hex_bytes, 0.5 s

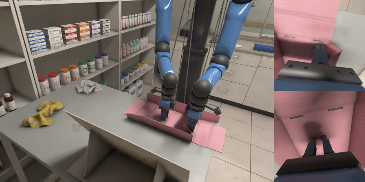R 179 604 777, 0 100 0, 49 0 87, 25. L 288 575 651, -1 100 0, -52 -1 -85, 1. Base. Camera 1439, 2 50 87, 100 -4 0

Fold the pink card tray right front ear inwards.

800800800800800800BBE9D47D865C800800800F0C800800800
